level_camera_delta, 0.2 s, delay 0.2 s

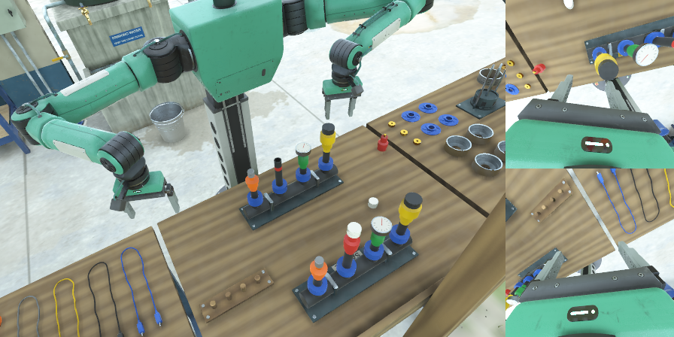R -329 661 508, 1 100 0, -100 1 -7, 108. L 212 684 873, -1 100 -1, -100 -1 -7, 65. Base. Camera 983, -8 72 69, 99 11 0

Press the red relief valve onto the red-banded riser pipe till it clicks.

R500500500 L600522557500500499498 B500500500
